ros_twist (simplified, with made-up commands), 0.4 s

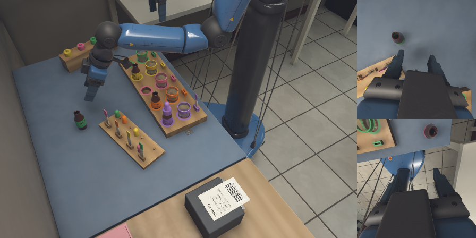R 262 -181 144, 0 0 -100, 16 -99 0, 75. L 600 139 110, 45 -7 -89, -15 -99 0, 58. Base. Camera 555 880 792, -22 -60 -77, -94 34 0

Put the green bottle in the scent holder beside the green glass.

right_twist: {linear: {x: 0.000, y: 0.000, z: 0.000}, angular: {x: 0.00, y: 0.00, z: 0.00}}
right_gripper: {position: 0.075}
left_twist: {linear: {x: 0.121, y: 0.108, z: -0.016}, angular: {x: -0.02, y: -0.05, z: 0.10}}
left_gripper: {position: 0.058}
cmd_vel: {linear: {x: 0.000, y: 0.000}, angular: {z: 0.000}}
